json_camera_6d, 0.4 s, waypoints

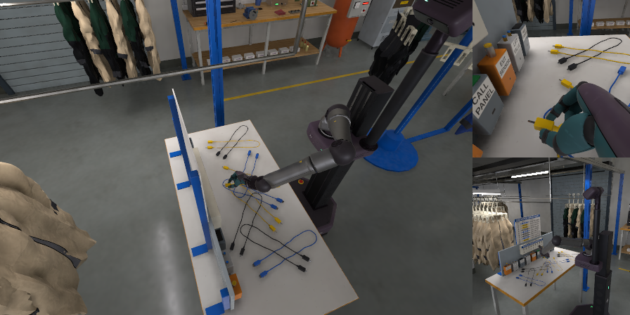R -34 145 1203, -64 55 53, -12 -76 64, 3, tips 16 36 125, 15 63 125, 6 45 63, -10 42 57, -22 41 51. Base. Camera 1087, 1 -65 -76
{"arm": {"position": [-0.034, 0.145, 1.203], "rotation": [-0.758, -0.348, -0.552, -0.121, -0.756, 0.644], "gripper": 0.003, "thumb": [0.016, 0.036, 0.125], "index": [0.015, 0.063, 0.125], "middle": [0.006, 0.045, 0.063], "ring": [-0.010, 0.042, 0.057], "little": [-0.022, 0.041, 0.051]}, "base": [0.000, 0.000, 0.000]}

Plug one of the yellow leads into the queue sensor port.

{"arm": {"position": [-0.064, 0.215, 1.168], "rotation": [-0.708, -0.224, -0.670, -0.348, -0.715, 0.607], "gripper": 0.000, "thumb": [0.017, 0.043, 0.122], "index": [0.017, 0.053, 0.123], "middle": [0.006, 0.045, 0.064], "ring": [-0.010, 0.042, 0.056], "little": [-0.022, 0.041, 0.052]}, "base": [0.000, 0.000, 0.000]}
